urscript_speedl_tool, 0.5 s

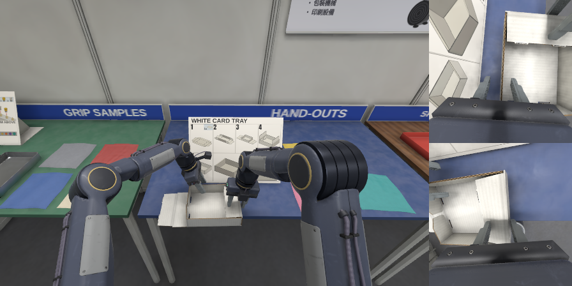R 84 653 470, -16 99 1, 99 16 0, 43. L -50 667 571, 38 93 -1, -1 -1 -100, 45. Base. Camera 1511, 0 61 79, 100 0 0

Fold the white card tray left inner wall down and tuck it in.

speedl(in_tool([0.000, 0.000, 0.000, 0.00, 0.00, 0.00]), a=5) # right
rq_move(154) # right
speedl(in_tool([-0.001, 0.003, 0.012, 0.00, -0.01, -0.01]), a=5) # left
rq_move(176) # left
set_base([0.000, 0.000, 0.000])
